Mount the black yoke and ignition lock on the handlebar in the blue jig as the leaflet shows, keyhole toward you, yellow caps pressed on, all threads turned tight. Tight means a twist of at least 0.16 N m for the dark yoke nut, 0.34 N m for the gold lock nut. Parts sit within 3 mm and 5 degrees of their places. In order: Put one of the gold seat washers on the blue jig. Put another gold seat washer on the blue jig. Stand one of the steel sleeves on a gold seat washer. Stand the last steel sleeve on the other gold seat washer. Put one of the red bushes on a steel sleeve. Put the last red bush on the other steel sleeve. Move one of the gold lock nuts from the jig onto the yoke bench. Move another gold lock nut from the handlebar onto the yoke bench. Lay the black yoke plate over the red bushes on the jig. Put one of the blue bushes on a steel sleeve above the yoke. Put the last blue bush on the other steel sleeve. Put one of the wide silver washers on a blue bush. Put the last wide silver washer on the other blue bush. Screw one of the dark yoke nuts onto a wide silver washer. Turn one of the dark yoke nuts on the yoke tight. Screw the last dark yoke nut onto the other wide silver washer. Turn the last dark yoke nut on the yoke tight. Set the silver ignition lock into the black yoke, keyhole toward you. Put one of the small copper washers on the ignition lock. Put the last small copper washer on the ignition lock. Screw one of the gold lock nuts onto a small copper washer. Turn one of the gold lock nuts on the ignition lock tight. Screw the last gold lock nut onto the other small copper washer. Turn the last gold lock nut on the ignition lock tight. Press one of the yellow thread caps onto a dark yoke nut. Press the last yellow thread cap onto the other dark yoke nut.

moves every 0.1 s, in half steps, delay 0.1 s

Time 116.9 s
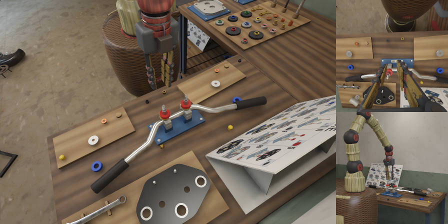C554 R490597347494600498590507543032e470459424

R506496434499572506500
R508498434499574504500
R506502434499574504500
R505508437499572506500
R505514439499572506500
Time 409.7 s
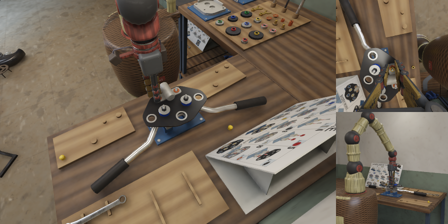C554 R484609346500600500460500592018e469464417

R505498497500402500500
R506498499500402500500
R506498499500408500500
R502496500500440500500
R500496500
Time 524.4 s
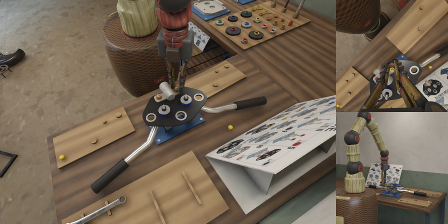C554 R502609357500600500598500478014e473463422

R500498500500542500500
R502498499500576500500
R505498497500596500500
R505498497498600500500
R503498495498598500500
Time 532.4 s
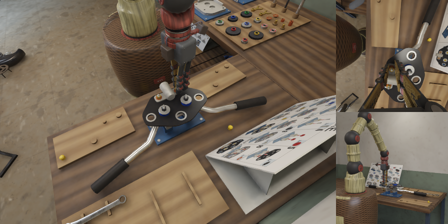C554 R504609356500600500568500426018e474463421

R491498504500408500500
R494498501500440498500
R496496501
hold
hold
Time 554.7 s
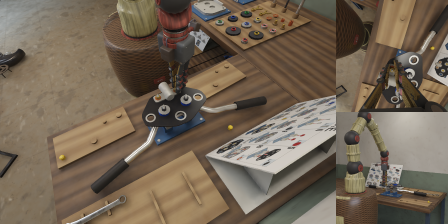C554 R503609357500600500576500435013e474463422

R494496507
R494496509
R491494510
hold
hold
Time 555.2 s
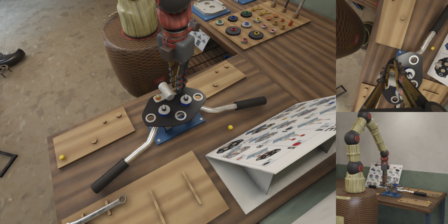C554 R503610357501600500577499436013e473463422

hold
hold
R494496507
R497496503
hold
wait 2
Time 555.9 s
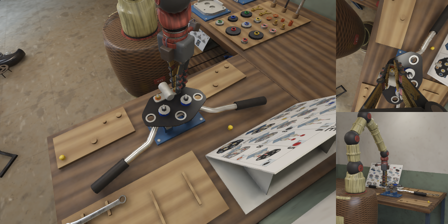C554 R503609357501600500576499436013e473463422

R498498500500500500500
hold
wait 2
R498496501500502500519
hold
R497494503502504500500
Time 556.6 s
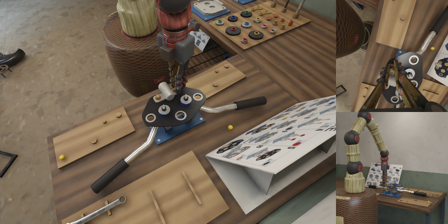C554 R503610357500600499577499436013e474463422

hold
hold
hold
hold
hold
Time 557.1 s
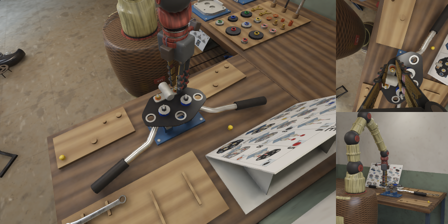C554 R503609357500600500576500435029e473463422

hold
hold
hold
hold
R500486500
R505458497
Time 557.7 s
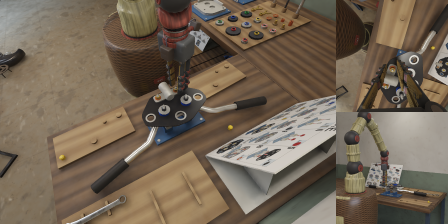C554 R503609357500600500576500435032e474463422

R521440489
R554448472
R583470457500502500500
R600492446
R602506447500502500500
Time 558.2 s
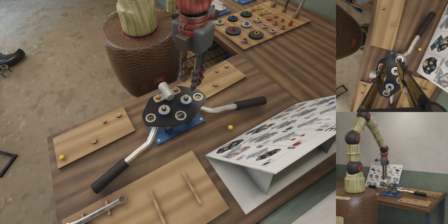C554 R515599350500600500575500434032e476462422

R598518452
R593526455499504498500
R587538456
R580556458
R566576465499502498500
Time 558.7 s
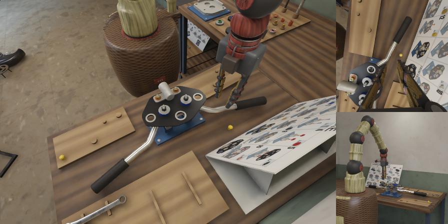C554 R541606337499600501574501432032e491471406

R547592477
R524598487
R505590497
R496568501
R495540503
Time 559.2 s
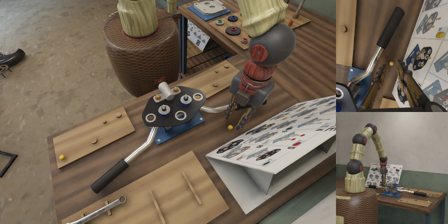C554 R550629332499600501573501432032e504485392

R496514501
hold
R496498501
hold
hold
hold
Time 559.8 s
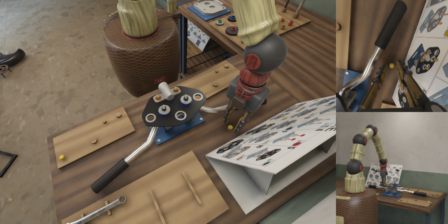C554 R549633332500600500573500432032e506488390

R498498501
R496502501
R494504501
R494506501
R496506499
R496508501
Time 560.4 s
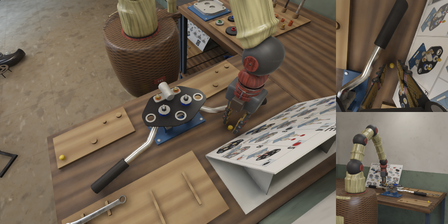C554 R549635332500600500573500432032e506488390

R498508501
R498508501
R498506500
R498506500
R498504501
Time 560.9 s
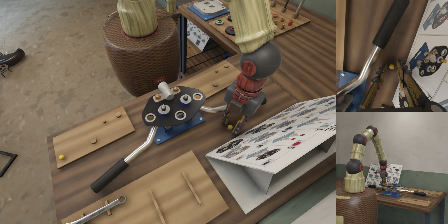C554 R549638332500600500573500432032e506490388

hold
hold
hold
R498496501500500500468
hold
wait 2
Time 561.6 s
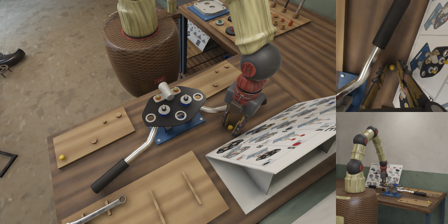C554 R549638332500600500573500432032e507491388

hold
hold
hold
hold
hold
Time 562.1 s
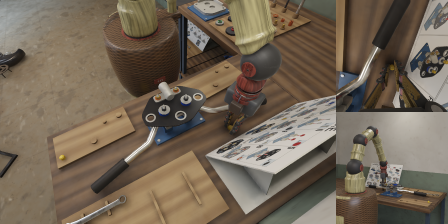C554 R549638332500600500573500432014e507491388

hold
R498486501
R498456501
R496424501
R489398501
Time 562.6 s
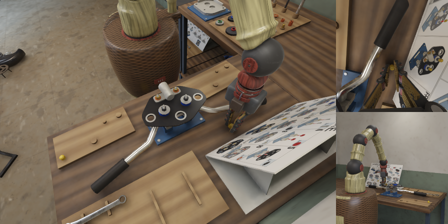C554 R549633332500600500573500432013e506489390

R476392506
R460394511
R441406514
R421424520
R405440524
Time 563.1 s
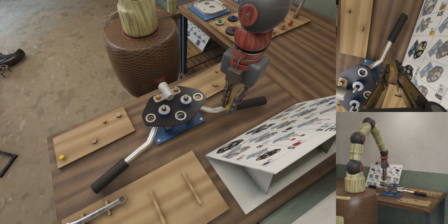C554 R540608335501600499573499432013e494474401

R396454528
R394462529
R396470528
R412482524
R440502516
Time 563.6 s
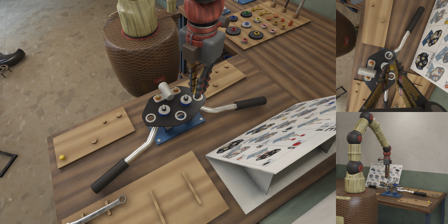C554 R515598342501600499573499432013e479464415

R469514507
R489512501
hold
hold
hold
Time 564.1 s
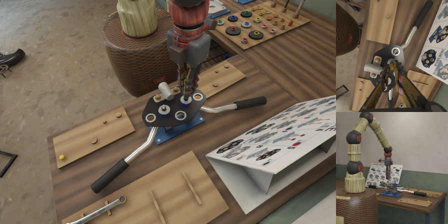C554 R509600343500600500573500432013e476464416

hold
hold
hold
hold
hold
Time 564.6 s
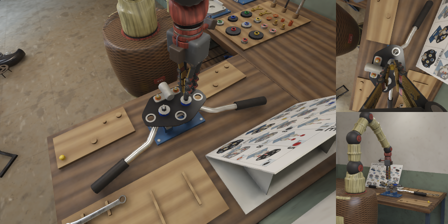C554 R509600343500600500573500432013e476464417

R498500501
R498504501
R498508500
R498508500
R498508501
R498508501
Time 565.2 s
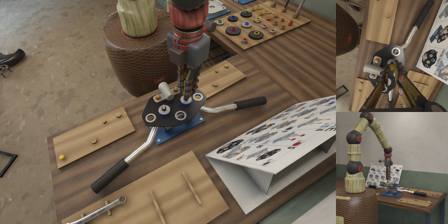C554 R509602343500600500573500432013e477464415

R498508501
R498506501
hold
R498500501
hold
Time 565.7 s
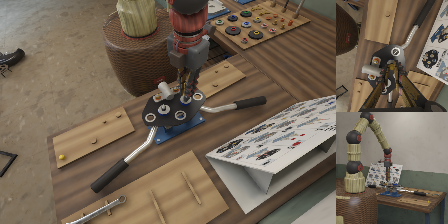C554 R509604343500600500573500432013e477465414

hold
R498502501
R498506501
R498510501
R498514501
R498518501
R498520501
R498524501
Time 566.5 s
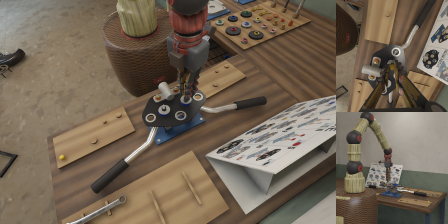C554 R509604343500600500573500432013e477465414

R498498500
hold
R498498501
hold
hold
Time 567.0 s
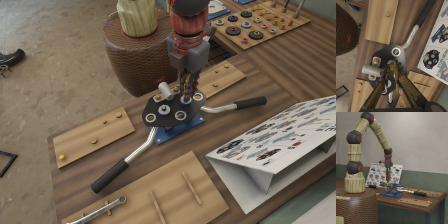C554 R509604343499600500573501432013e477465414

hold
R498496501
R498494501
hold
hold
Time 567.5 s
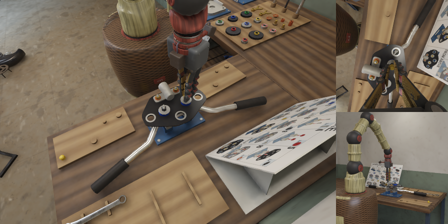C554 R509604343500600500573500432013e477465414

hold
hold
hold
R498496501
hold
hold
hold
R498498501500500500500
hold
hold
hold
R498498501500500500519
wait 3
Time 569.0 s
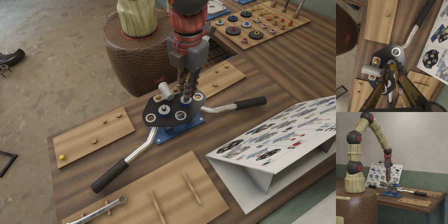C554 R509604343500600499573499432013e477465415

hold
hold
R498496501
hold
R496490501
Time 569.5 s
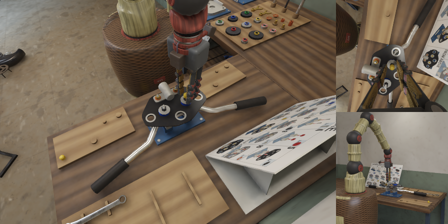C554 R509604343500600499573500432032e477465414

R490462500502500499500
R477440492
R443446480
R409474469
R390502461
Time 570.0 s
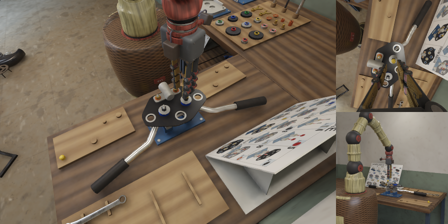C554 R504596342501600500573500432032e473462418

R389516458
R390524461
R392524461
R392524463
R392524463
